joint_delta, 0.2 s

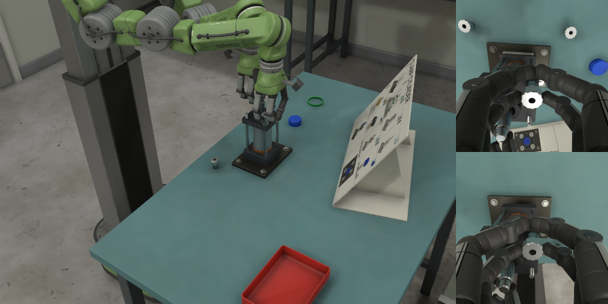R joints -17 29 52 20 135 127 -120, 618 -36 187, -1 0 -100, 4 -100 0, 0, tips 18 -8 142, 18 4 141, -18 19 146, -18 -18 146. L joints -22 7 51 60 105 164 39, 519 26 186, 0 1 -100, -3 100 1, 0, tips 19 9 143, 18 -3 141, -18 -18 146, -18 19 146. Torso joints 827. Base. Camera 1219 -993 935, -49 62 -61, 81 59 -5

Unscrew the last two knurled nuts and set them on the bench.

R502496496515494508552531t500484505i500520506m500506501r500493501 L503491517489519484457531t500515504i500479506m500493501r500506500 B500500500
